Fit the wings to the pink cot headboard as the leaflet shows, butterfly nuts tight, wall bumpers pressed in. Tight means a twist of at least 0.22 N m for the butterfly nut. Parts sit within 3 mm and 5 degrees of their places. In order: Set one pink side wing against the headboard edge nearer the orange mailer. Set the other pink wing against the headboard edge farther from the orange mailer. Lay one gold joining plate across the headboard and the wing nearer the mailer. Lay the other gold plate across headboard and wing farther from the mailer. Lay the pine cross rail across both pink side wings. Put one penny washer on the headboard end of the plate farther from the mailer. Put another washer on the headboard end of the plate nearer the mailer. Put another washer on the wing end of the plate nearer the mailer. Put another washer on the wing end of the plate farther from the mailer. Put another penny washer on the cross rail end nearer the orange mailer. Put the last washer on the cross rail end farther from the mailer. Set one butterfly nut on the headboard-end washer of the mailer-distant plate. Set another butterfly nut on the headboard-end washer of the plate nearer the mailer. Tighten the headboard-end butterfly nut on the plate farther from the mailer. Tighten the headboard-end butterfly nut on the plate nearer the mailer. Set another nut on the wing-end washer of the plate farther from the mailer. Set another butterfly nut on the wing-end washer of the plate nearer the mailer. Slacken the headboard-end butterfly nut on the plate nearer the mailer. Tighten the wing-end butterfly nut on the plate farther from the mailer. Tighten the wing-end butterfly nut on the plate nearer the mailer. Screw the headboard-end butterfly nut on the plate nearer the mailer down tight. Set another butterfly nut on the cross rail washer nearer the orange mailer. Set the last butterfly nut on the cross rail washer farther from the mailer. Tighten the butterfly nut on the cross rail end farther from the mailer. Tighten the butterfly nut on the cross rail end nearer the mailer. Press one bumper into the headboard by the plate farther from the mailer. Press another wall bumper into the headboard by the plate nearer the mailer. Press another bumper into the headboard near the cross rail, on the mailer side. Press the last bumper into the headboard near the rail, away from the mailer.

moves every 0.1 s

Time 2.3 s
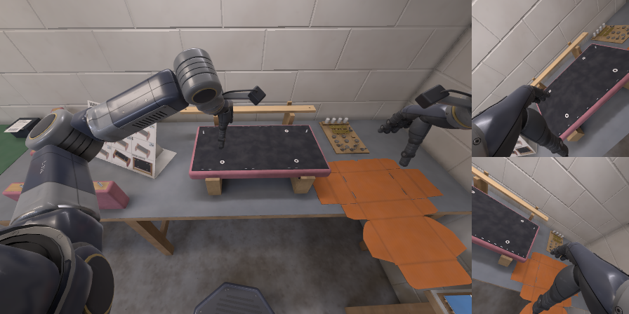C548 R601576331500600500516500599096t515488623i521606624m504606625r487607622l472604602e627572250 L494584352500600500484500401096t515512623i521394624m504394625r487393622l472396602e416559317

R499499499t500501500i500499500m500499500r500499500 L499499499
R501514502501499501500t500504501i500498501l500499500
R504536506504498502500t500511503i500494502m500496501r500497500l500498501
R506550508505498502500t500501501i500499501m500498500r500498500
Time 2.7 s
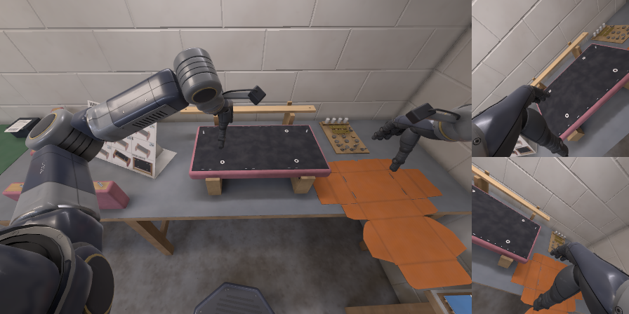C548 R603587333498600503514497599094t515494625i521602625m504604626r488604622l472603603e625580248 L494583353500600500484500401096t515512623i521394624m504394625r487393622l472396602e416559317

R507553508505498502500t500499500i500499500m500499500r500499500l500501500e487542480
R506552508505498503500t500499500m500501500r500498500l500499501e485539479
R506552508506498503500t500510502i500497501m500499500r500497500l500497502e481539482
R506552509506498503500t500503501i500503499m500499500l500497502e478537484
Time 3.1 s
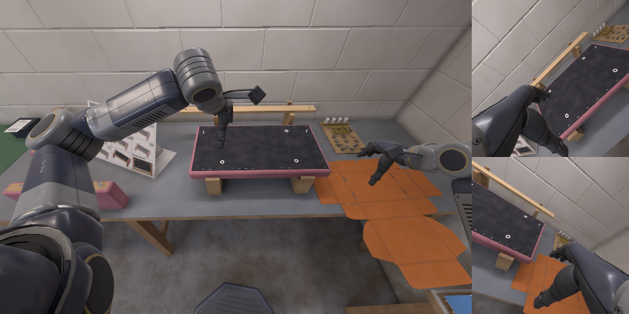C548 R605611337493599511511490599088t515497626i521598627m504604626r488602622l472601604e618598239 L494583353500600500484500401096t515512623i521394624m504394625r487393622l472396602e416559317

R506552509505497503500t500516502i500496501m500495500r500497500l500497501e477532487
R507552509505497502500t500497499i500502499m500497500e477529489 L499500499
R507552509505498502500i500502499m500496500r500498500e477526491
R507552509505498503500t500492498i500504498m500497500r500498500l500501500e479521494
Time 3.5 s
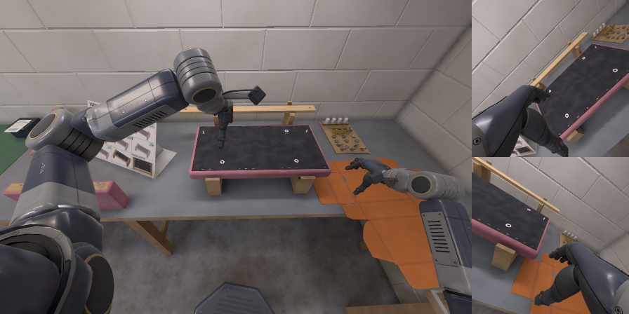C548 R609634342488598518508483598085t515497625i521596627m504599626r488599622l473596607e608611234 L494584353500600500484500401096t515512623i521394624m504394625r487393622l472396602e416559317

R506552509506498503500t500498499m500497500r500498500e481517497
R506552508506498502500t500501499i500504498m500497499r500497500l500501500
R507552508505498502500t500502500i500503498m500497500l500499501
R506552509505498503500t500507501i500504499r500498500
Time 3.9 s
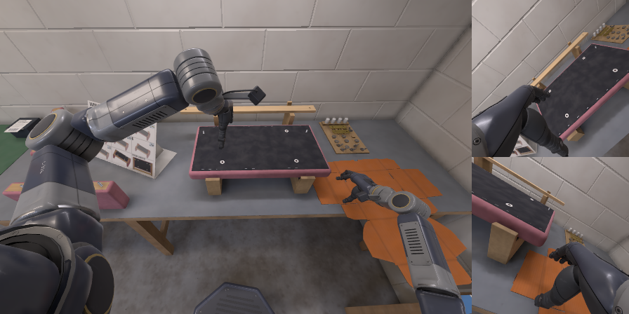C548 R612658347483595525505476597082t515498625i521595627m504595625r488596622l472596606e600618234 L494584353500600500484500401096t515512623i521394624m504394625r487393622l472396602e416559317

R506552510506498503500t501528500i500493501m500493500
R505538506t500500499i500501498m500499500r500499500
R502515501t500508500i500501500m500496500
R500501499t500485499i501504497m500503500
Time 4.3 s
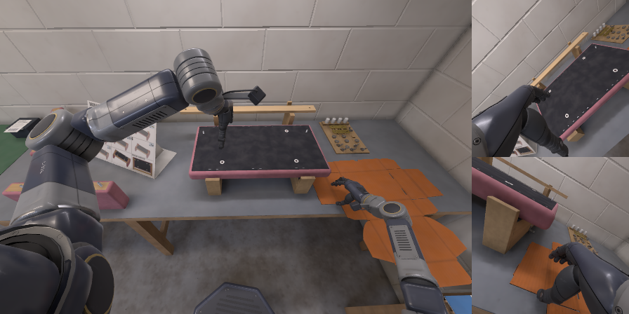C549 R613672349480594529505472596069t515509625i521595627m504592625r488595622l472596606e596621238 L494584352500600500484500401096t515512623i521394624m504394625r487393622l472396602e416559317

hold
Rt500491499
Ri500501499
hold
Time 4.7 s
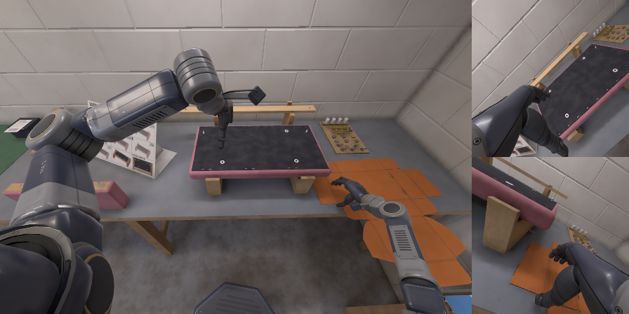C548 R613671350481594529505471596079t515500624i521594625m504594625r488595622l472596606e596621238 L494584353500600500484500401096t515512623i521394624m504394625r487393622l472396602e416559317

R499498499501499500500
hold
R499499499500500500500
R499499499
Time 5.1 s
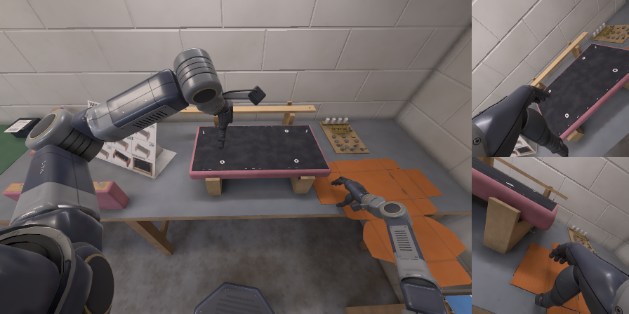C548 R613671350481594529504471596080t515500624i521594625m504594625r488595622l472596606e596621238 L494584352500600500484500401096t515512623i521394624m504394625r487393622l472396602e416559317

hold
hold
R500502499
R500505498
R500507498
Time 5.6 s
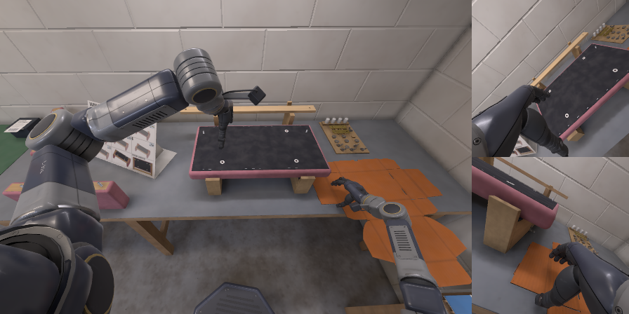C548 R613672349480594529504471596080t515500624i521594625m504594625r488595622l472596606e596621239 L494584352500600500484500401096t515512623i521394624m504394625r487393622l472396602e416559317

R500506500e503498503
R499503505
R499501510
R498501513
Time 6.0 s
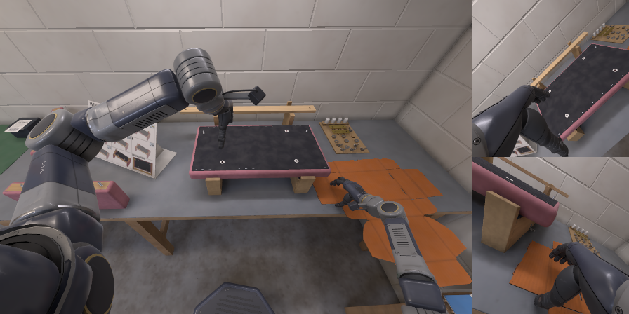C548 R613674352480594529504471596081t515498624i521594625m504594625r488595622l472596606e598620241 L494583353500600500484500401096t515512623i521394624m504394625r487393622l472396602e416559318

R498501513
R498501513
R498501513t499503501
R497501513t499504501
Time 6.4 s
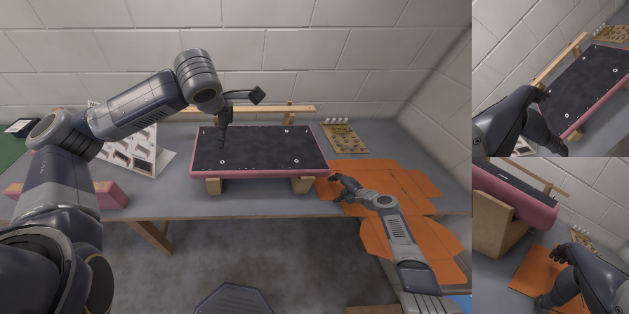C548 R613674358480594529504472596083t515497624i521594625m504594625r488595622l472596606e599618247 L494584353500600500484500401096t515512623i521394624m504394625r487393622l472396602e416559318

R497501513t499505501
R498501513
R498498512t500505501
R498488505t500505500
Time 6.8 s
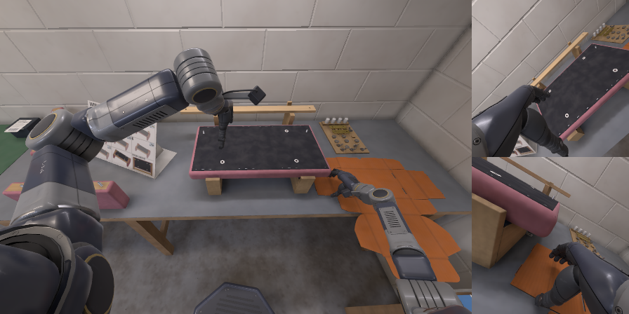C548 R612674364481594528504472596080t515499625i521594625m504594625r488595622l472596606e600616253 L494584353500600500484500401096t515512623i521394624m504394625r487393622l472396602e416559317

R499476498
R500470494t500499500e511494488
R500472493t500497500
R500484496
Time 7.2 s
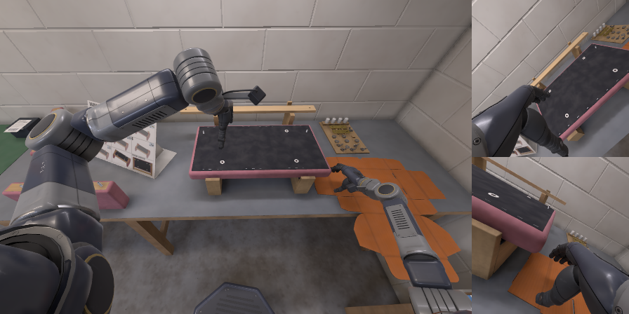C548 R612663362481594529504471596078t515501625i521594625m504594625r488595622l472596606e603614248 L494583352500600500484500401096t515512623i521394624m504394625r487393622l472396602e416559317

hold
R499499500
hold
R499494499 L496501500
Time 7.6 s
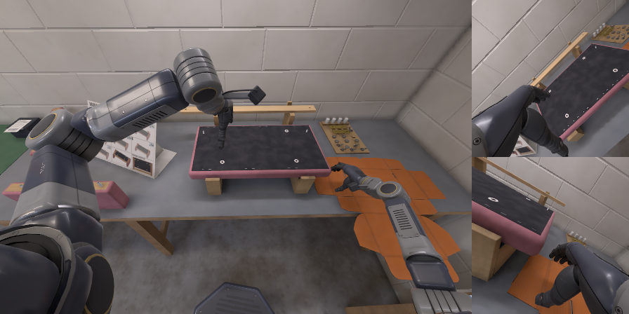C549 R612662362481594529504471596079t515500625i521594625m504594625r488595622l472596606e604614247 L494584352500600500484500401096t515512623i521394624m504394625r487393622l472396602e416559317

R498476499498501499500 L482508505
R498457499496502498500 L467516512
R495449498495502497500 L461519515e471518479
R492449498495502497500 L461519515e473515478
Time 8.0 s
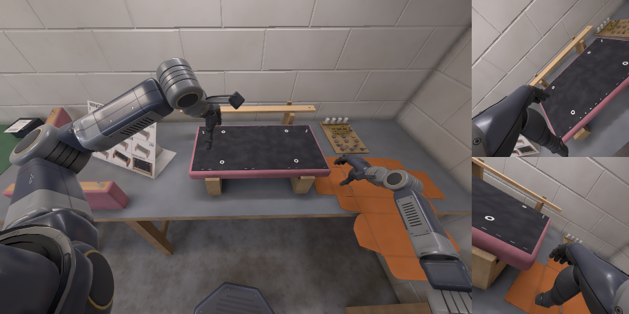C548 R612649362483595526505475597079t515500625i521594625m504594625r488595622l472596606e609608247 L484589357500600500484500401096t515512623i521394624m504394625r487393622l472396602e406565311

R489451498495502497500e517477506 L462519515
R486452497495502497500e516476509 L463519515
R481454495495503498500e513477512 L463519515
R475457494494503498500e511478514 L463519514
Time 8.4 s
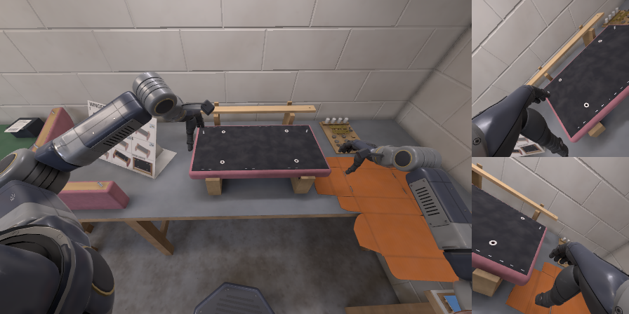C549 R606625360489598518508483598079t515500625i521594625m504594625r488595622l472596606e616599250 L466598365500600499484499401096t515512623i521394624m504394625r487393622l472396602e396572301

R469461493494503497500e508477518 L463518514
R463466492494503497500e506478520 L466517513
R459473490494502497500 L480509507
R456479489494502497500 L495502501
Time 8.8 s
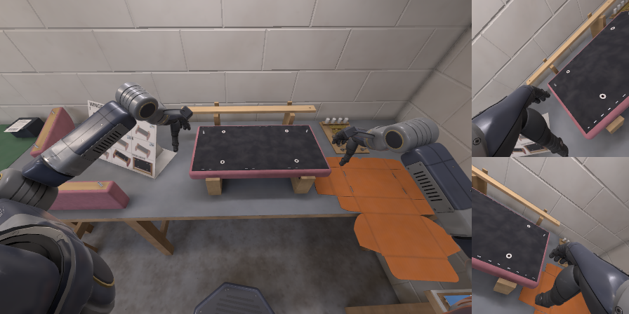C548 R593611357494599510512490599079t515500625i521594625m504594625r488595622l472596606e619589258 L453605370500600499484499401096t515512623i521394624m504394625r487393622l472396602e392577294

R455485488495502497500
R454490488495502497500e492486528
R452494488495502498500e489487530
R456497488496502498500e487491528
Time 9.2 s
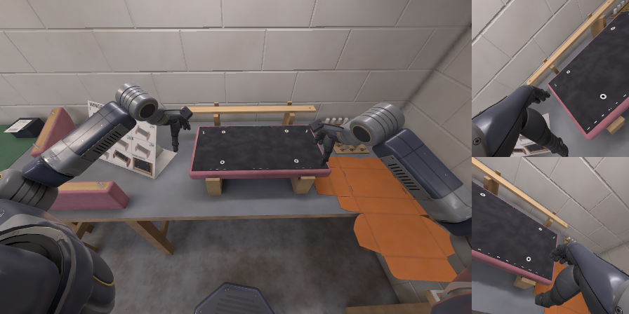C548 R570605352499600502515498599079t515500625i521594625m504594625r488595622l472596606e616583270 L453605370500600500484500401096t515512623i521394624m504394625r487393622l472396602e392577294

R474499493e491495517
L500499499
hold
hold
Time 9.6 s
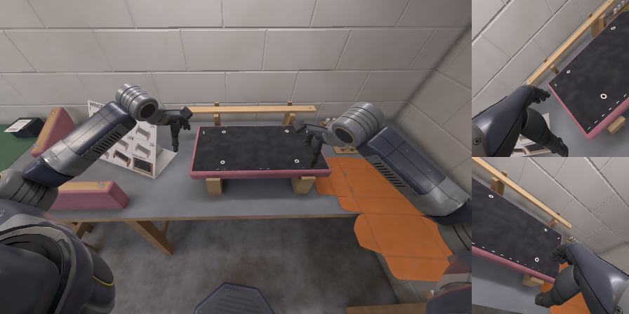C549 R563605350501600500516500599079t515500625i521594625m504594625r488595622l472596606e614582274 L453606370500600500484500401096t515512623i521394624m504394625r487393622l472396602e393577293

hold
hold
R500500498 L499499498
hold
